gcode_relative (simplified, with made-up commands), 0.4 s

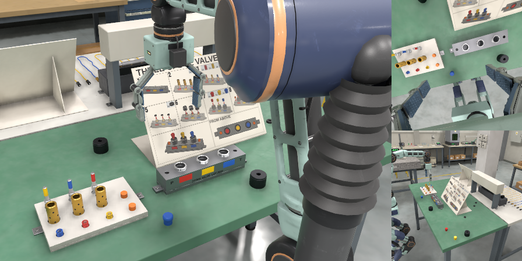R 475 23 261, 0 0 -100, 0 -100 0, 135. Base. Camera -265 410 695, 73 -46 -50, -52 -85 2

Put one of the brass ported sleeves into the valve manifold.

G91 G1 X11.5 Y72.6 Z-35.6 A0.0 B0.0 C0.0 S79.1
M100 (base) -0.4 0.3 0.0
